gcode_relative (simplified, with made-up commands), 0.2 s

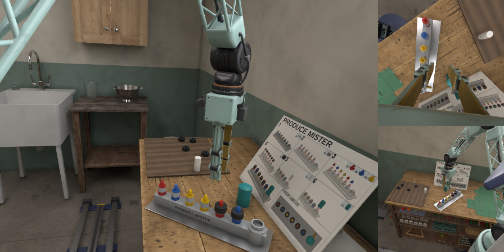R 701 30 1001, 0 -1 -100, 96 27 -1, 50. Base. Camera 114 -346 1374, 71 62 -33, 67 -74 6

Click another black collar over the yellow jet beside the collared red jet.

G91 G1 X34.0 Y33.2 Z-2.0
